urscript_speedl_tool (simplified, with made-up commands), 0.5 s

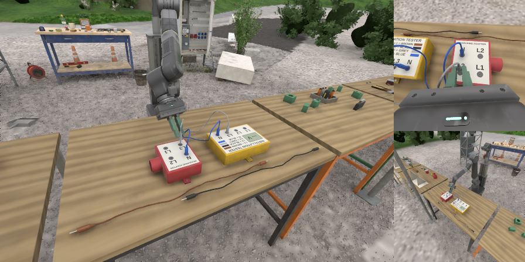R -43 401 572, 40 74 -54, -81 0 -59, 12. Base. Camera 506, 3 56 83, 100 -6 0

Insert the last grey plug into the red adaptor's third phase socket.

speedl(in_tool([-0.016, 0.000, 0.018, 0.00, 0.00, 0.00]), a=5)
rq_move(254)
set_base([0.000, 0.000, 0.000])
